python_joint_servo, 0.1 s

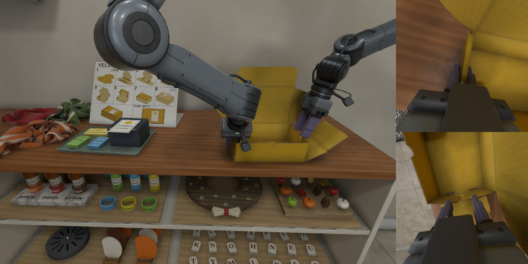R joints 38 43 -97 109 -41 -38 42, 232 -111 81, 0 24 -97, 100 2 0, 48. L joints -27 20 -49 98 43 -34 17, 230 128 30, 55 3 -83, 3 -100 -1, 17. Torso joints 697. Base. Camera -456 219 383, 91 4 -41, 4 -100 -1
right.servo_j([0.662, 0.753, -1.685, 1.907, -0.714, -0.668, 0.729])
right.gripper.move(0.048)
left.servo_j([-0.473, 0.348, -0.863, 1.706, 0.755, -0.588, 0.300])
left.gripper.move(0.017)
torso.move(0.697)
base.move(0.000, 0.000, 0.000)

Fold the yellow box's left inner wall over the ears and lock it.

right.servo_j([0.656, 0.724, -1.684, 1.884, -0.719, -0.676, 0.736])
right.gripper.move(0.035)
left.servo_j([-0.466, 0.320, -0.881, 1.691, 0.836, -0.593, 0.227])
left.gripper.move(0.032)
torso.move(0.696)
